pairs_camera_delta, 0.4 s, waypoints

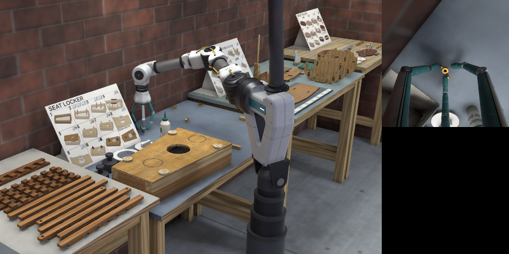R -241 9 2528, -1 93 38, 93 15 -33, 35, tips 0 -24 200, 21 12 200, -20 12 200. Base. Camera 971, 1 -93 -37

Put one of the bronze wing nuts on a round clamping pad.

position x=+0 y=+0 z=+0 grip=-10 thumb thumb_x=+0 thumb_y=+3 thumb_z=-1 index index_x=-5 index_y=-3 index_z=+0 middle middle_x=+5 middle_y=-3 middle_z=+0 | base forward=+0 left=+0 turn_left=+0.0
